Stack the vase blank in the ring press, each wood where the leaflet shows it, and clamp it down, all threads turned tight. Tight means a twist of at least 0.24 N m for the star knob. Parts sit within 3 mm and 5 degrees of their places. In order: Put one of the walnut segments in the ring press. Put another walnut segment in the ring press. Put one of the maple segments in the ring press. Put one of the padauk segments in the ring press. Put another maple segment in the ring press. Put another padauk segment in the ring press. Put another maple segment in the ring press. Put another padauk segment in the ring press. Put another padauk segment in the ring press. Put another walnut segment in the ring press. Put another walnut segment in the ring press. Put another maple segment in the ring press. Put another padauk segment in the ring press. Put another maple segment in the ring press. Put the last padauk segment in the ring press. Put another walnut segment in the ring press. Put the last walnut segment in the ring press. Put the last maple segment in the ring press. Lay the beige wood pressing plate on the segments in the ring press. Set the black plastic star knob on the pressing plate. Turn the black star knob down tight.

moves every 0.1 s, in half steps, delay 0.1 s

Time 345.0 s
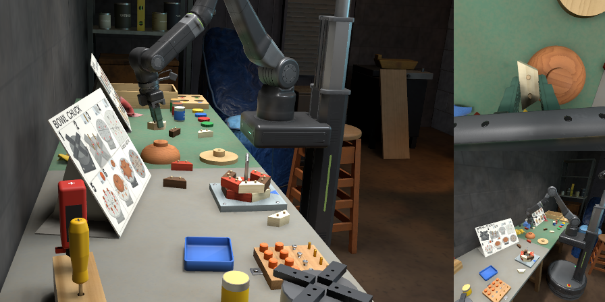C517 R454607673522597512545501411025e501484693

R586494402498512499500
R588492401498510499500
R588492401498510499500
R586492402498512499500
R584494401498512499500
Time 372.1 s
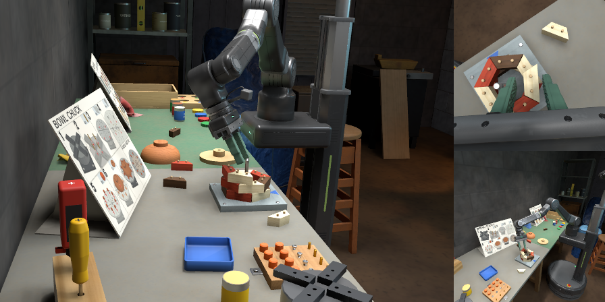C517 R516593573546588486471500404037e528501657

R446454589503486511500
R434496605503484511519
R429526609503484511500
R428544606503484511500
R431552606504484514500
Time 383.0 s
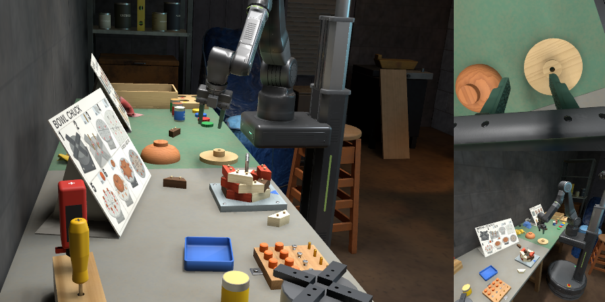C517 R488604680489595528597516484056e530469695

R445516616502512508500
R445516616502512508500
R444516615502514508500
R444516615503514506500
R445516616503512506500
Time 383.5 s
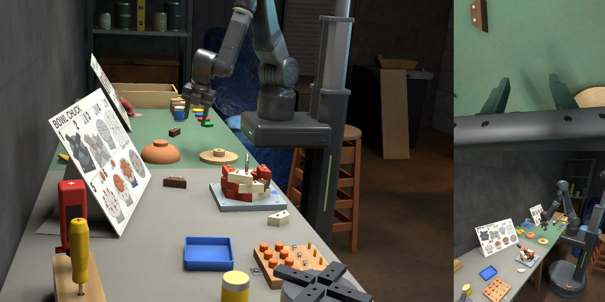C517 R475608709487594530594522473056e515470706

R444514615503508506500
R447514610502506504500
R453514600501504503500
R465508572501502503500
R476504544
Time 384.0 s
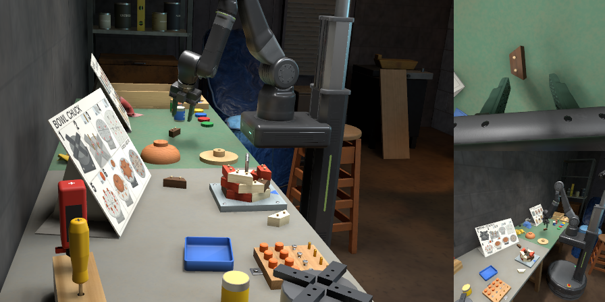C517 R462613740487594532591524467056e501472721

R488502521
hold
hold
hold
hold
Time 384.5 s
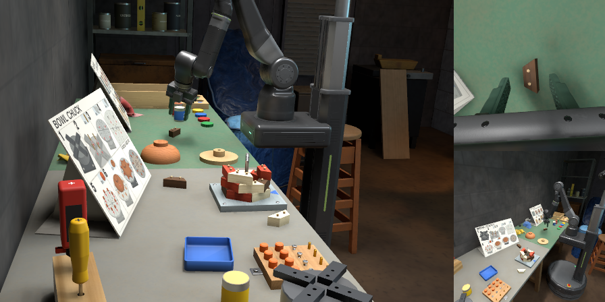C517 R460613743486594533591525467056e499473723

hold
R501498498
hold
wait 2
R498506503499500495492
R494516503495500488500
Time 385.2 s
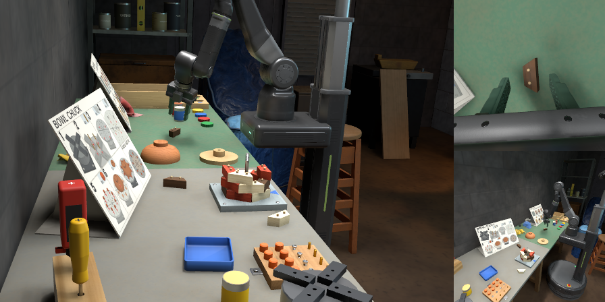C517 R460614743488594532591523467056e499473723

R488532505493500477500
R485546505489500471500
R489554503492500474500
R494554503496500484500
R498542503498500492500
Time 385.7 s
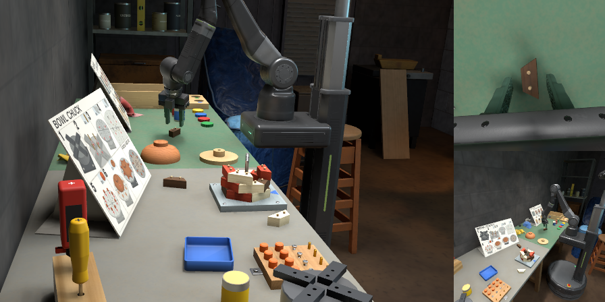C517 R457625743507597525594503466048e485484722

R502528501
R503512499
R502502501
hold
R502500501500500500460
R503498499500500500460
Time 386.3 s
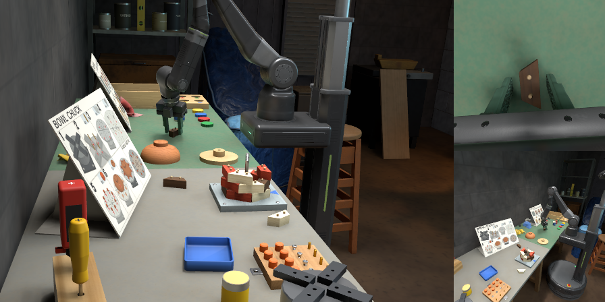C517 R457630744509597525594500466048e481487722

R502498501500500500460
hold
R500500500500500500467
hold
hold
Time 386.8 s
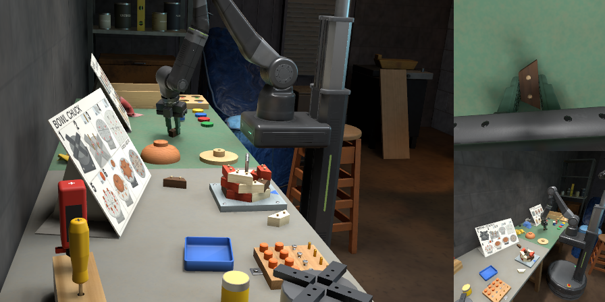C517 R456630744509597525594500466025e481487722

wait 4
R502482501
R504460498
R510432483500496500500
R517414463500490500500
R527420435500478500500
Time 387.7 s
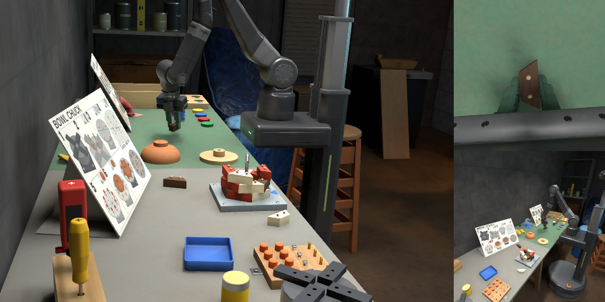C517 R457619741508597525595500468025e493477721

R536440407500464500500
R542460390500450500500
R545474385499440497500
R544484382498432499500
R545488380498428499500
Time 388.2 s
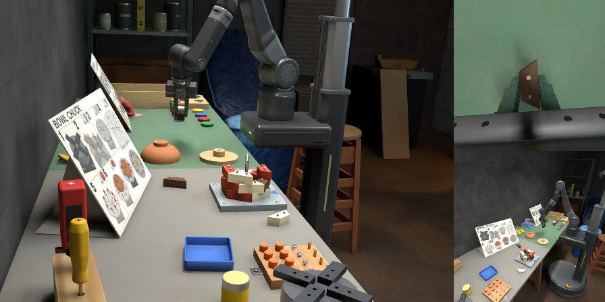C517 R467606713497596526599500512025e514469709

R543490379498428499500
R543492379498428499500
R544492378498428499500
R545490376498428499500
R544490378498428499500
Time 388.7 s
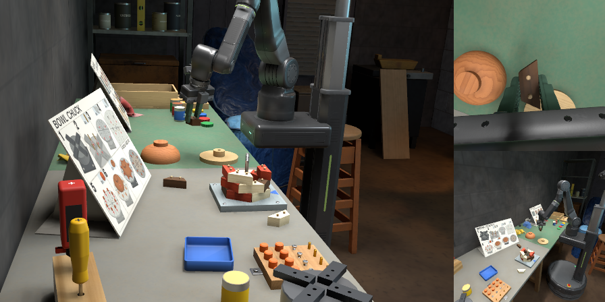C517 R479603679481596518569500572025e528468697

R544492378498428499500
R545492376498428499500
R546490374498428499500
R548490375498428499500
R547490377498428499500
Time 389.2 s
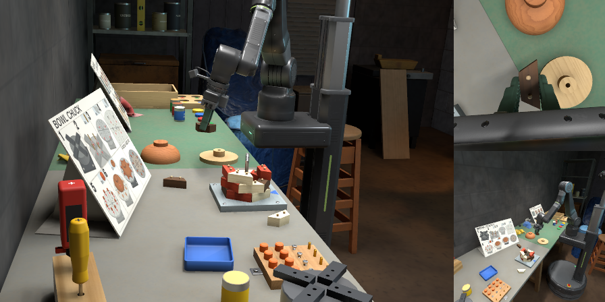C517 R492600641474597501501500600025e538471688

R547490377498428499500
R548492375498430499500
R547494377498438499500
R548496380498448499500
R546502386498462499500
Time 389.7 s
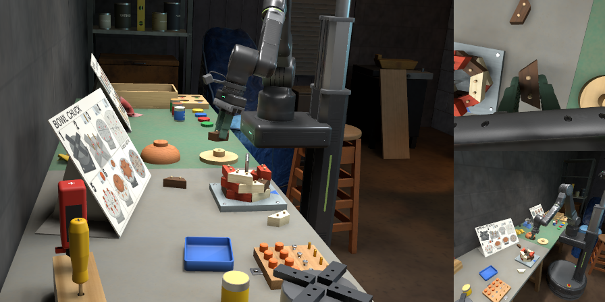C517 R504598610478597487447500585025e544478676

R541510399498474499500
R526518432
R514522464500496500500
R505514487
hold
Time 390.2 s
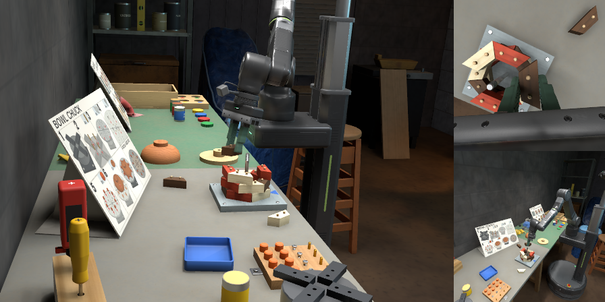C517 R511603590481597484434500575025e546486666

R499498502
hold
R499502502
R500514500
R503528499
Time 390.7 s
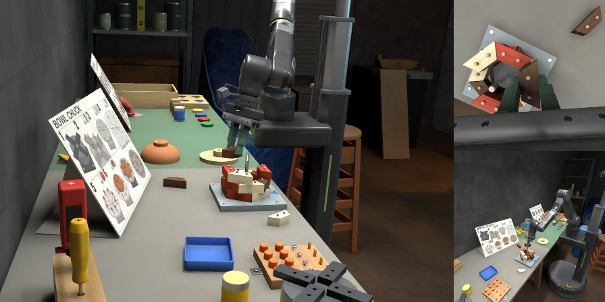C517 R511603590481597483434500575025e546487666

R504534498
R503534499
R503526499
R502518501
R501514503
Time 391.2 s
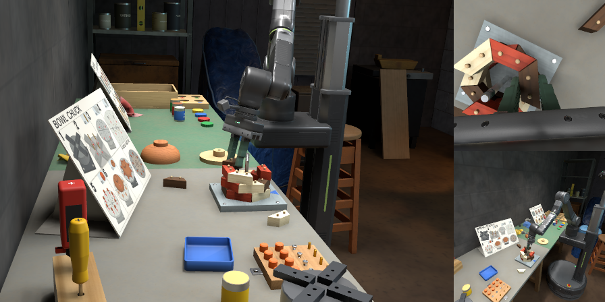C517 R512612589481597483434500575025e546491661

R499512502
R499506502
R501502503
hold
R501502503500500500500
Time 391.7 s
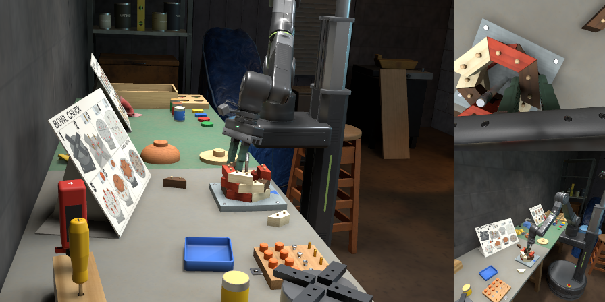C517 R512614589481597483434500575025e546492661

hold
R501502503500500500512
R501500503
hold
hold
hold
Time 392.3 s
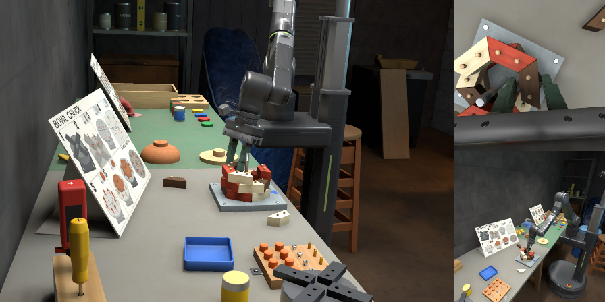C517 R512614589481597483434500575037e546492661

hold
hold
hold
R498496503
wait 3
R502484501
R499468502
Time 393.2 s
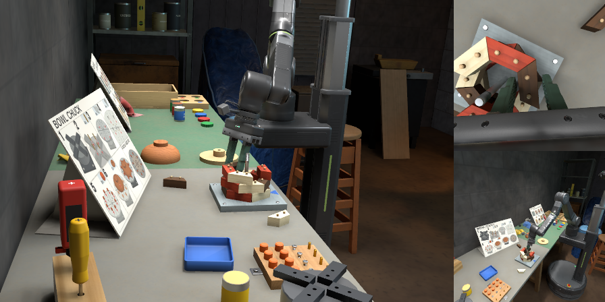C517 R512613589481597483434500575037e546491661

R494454503500502500500
R482448503501508503500
R456462507501520510500
R432482509504536516500
R417500511508548521500
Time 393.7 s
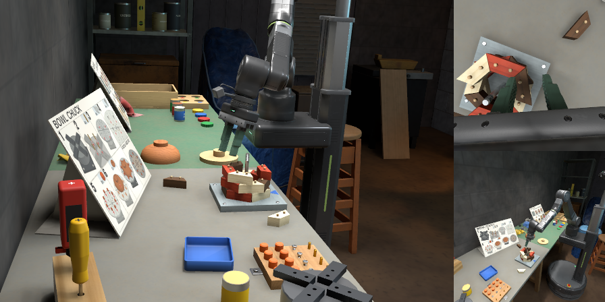C517 R500603591469595491451493587037e544488664

R410510515511556525519
R411518517511560525500
R414522517514560524500
R424526515513552521500
R436528514511542516500
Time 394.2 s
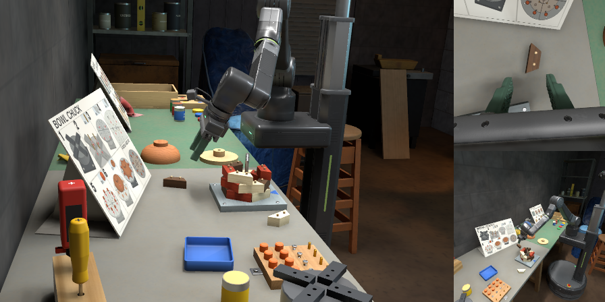C517 R477609595454586523504476597056e535504652

R459528511508526510500
R480526507504512505500
R492514505
hold
hold
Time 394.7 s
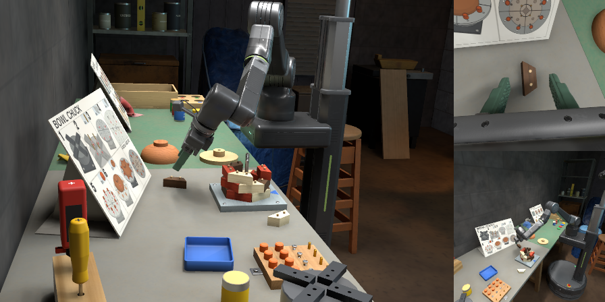C517 R473613596453583530514474596056e532513648

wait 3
R502498501
hold
hold
R500504504493500500492
R497514510486500501500
R492530518475500504500
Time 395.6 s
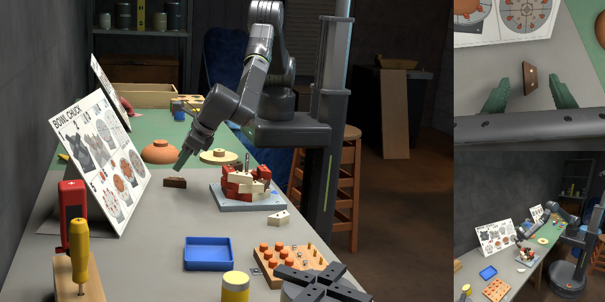C517 R472615597453585525514479597052e531511649

R488546521467500504500
R490552517471500502500
R493552512480500502500
R496542507
R497528505497500501500
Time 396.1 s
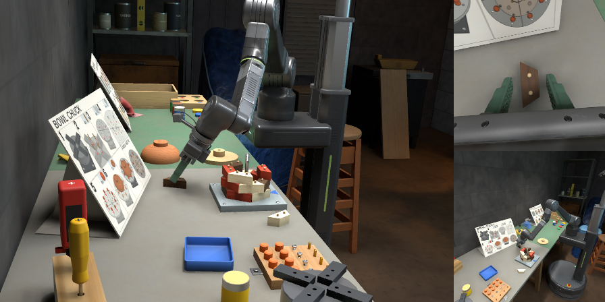C517 R470628600450586507514500599048e528510651

R498512503
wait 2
R502498501500500500460
R502498501500500500460
R501498503500500500460
hold
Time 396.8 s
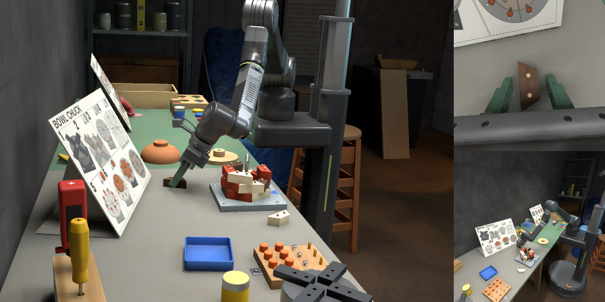C517 R470630601450587507514500599044e528511650

hold
R502498501500500500467
hold
hold
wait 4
R499484502
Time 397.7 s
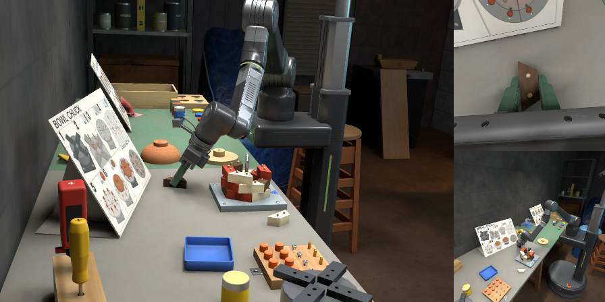C517 R470630600450587507514500599025e528511650

R501466503
R507436500500498500500
R515410495500492500500
R532398484500480500500
R552402475500470500500
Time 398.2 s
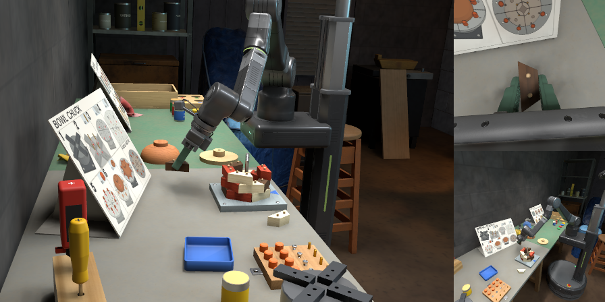C517 R473612599450587503506500600025e532499657

R572414464500464500500
R587428458500460500500
R596442455500460500500
R600452452500460500500
R604464450498458499500
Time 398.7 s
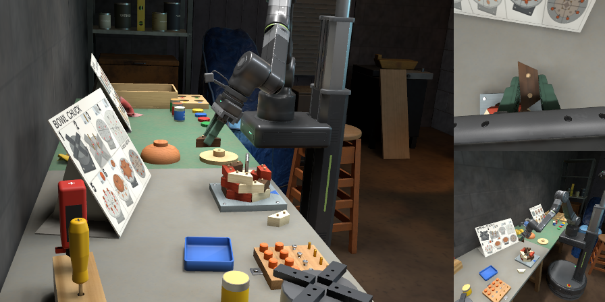C517 R497593586452586485469500595025e546487665

R608472450498460499500
R607490452500460500500
R602508453500462500500
R582536463499472497500
R556556475499482497500
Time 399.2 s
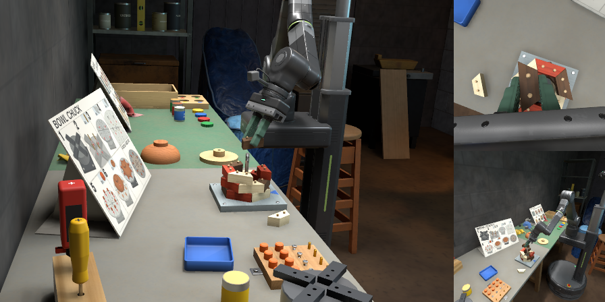C517 R526595572461587469437500578025e558488663

R528554488500490500500
R508538498
R500518500
R499504502498500499500
hold
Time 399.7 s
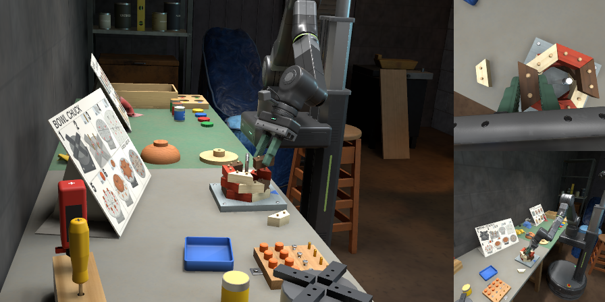C517 R528602570462587467435500576025e559493659

hold
hold
hold
R498500503
R496500502
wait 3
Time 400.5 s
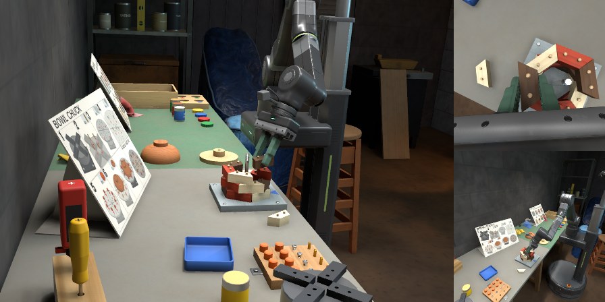C517 R528602570462586467435500576025e559493659

R498514503
R498530503
R497536505500498500500
R496534507
R497526505
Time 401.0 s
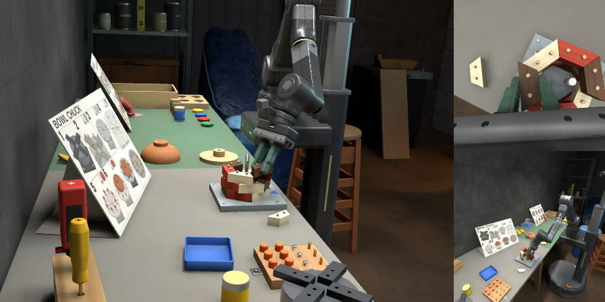C517 R527610571462587467435500576025e559496656

R498518503
R499514502
R499512502
hold
R499502502
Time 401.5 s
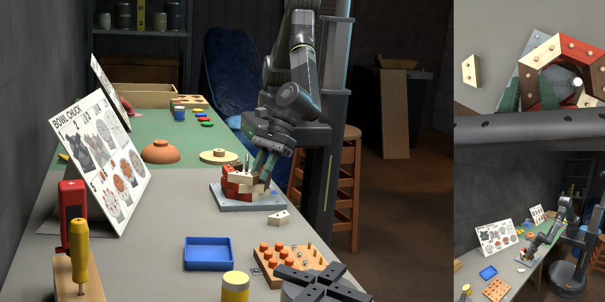C517 R527614571462586467434500576025e558498655

hold
hold
R499500502500500500512
R499498502
hold
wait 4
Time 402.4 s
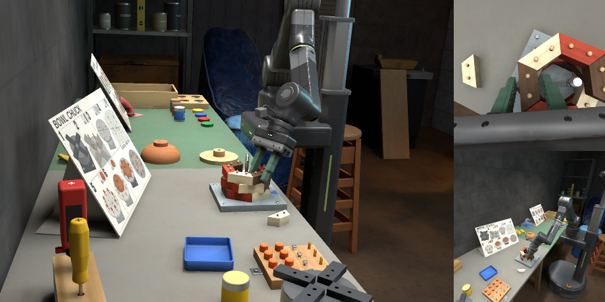C517 R527614571462586467434500576037e558498655

R501486503
R502470501
R503454499
R505448491
R516460472500498500500
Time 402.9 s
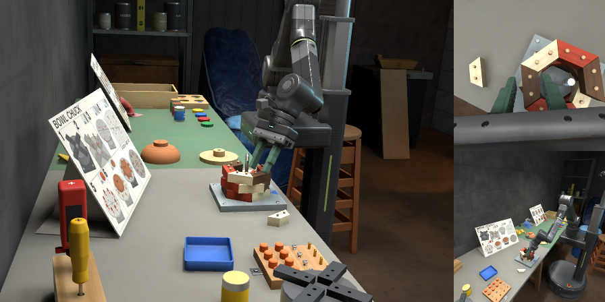C517 R528605570462586467434500575037e559494658

R530484453500496500500
R542506432500492500500
R550518418500490500519
R548530422500492500500
R541536434500492500500
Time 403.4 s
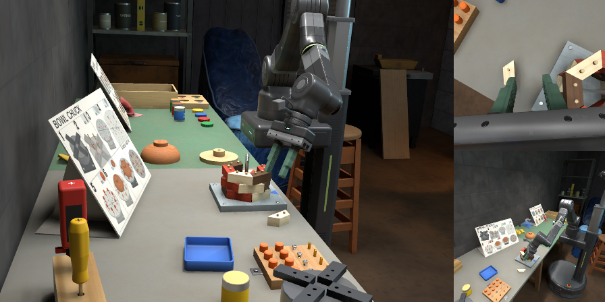C517 R539607551464587465430500571044e565507649

R525532457
R511524481
R503512495
hold
hold
